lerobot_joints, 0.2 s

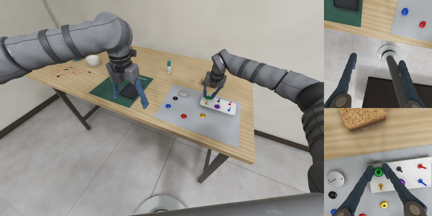R joints 80 47 -86 80 -135 97 -145, 642 -350 30, 16 -9 -98, -49 -87 0, 27. L joints 98 30 -87 104 138 -117 86, 484 84 190, 0 0 -100, -48 -88 0, 124. Camera 98 -8 562, 66 -7 -75, -10 -100 0
{"right_j1.pos": 79.8, "right_j2.pos": 46.6, "right_j3.pos": -86.3, "right_j4.pos": 80.3, "right_j5.pos": -135.0, "right_j6.pos": 96.7, "right_j7.pos": -145.4, "right_grip.pos": 22, "left_j1.pos": 98.2, "left_j2.pos": 29.7, "left_j3.pos": -86.7, "left_j4.pos": 104.3, "left_j5.pos": 138.1, "left_j6.pos": -117.2, "left_j7.pos": 85.6, "left_grip.pos": 100}

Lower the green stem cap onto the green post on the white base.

{"right_j1.pos": 79.6, "right_j2.pos": 46.6, "right_j3.pos": -86.3, "right_j4.pos": 80.2, "right_j5.pos": -135.1, "right_j6.pos": 96.4, "right_j7.pos": -145.4, "right_grip.pos": 34, "left_j1.pos": 98.2, "left_j2.pos": 29.7, "left_j3.pos": -86.7, "left_j4.pos": 104.3, "left_j5.pos": 138.1, "left_j6.pos": -117.2, "left_j7.pos": 85.6, "left_grip.pos": 100}
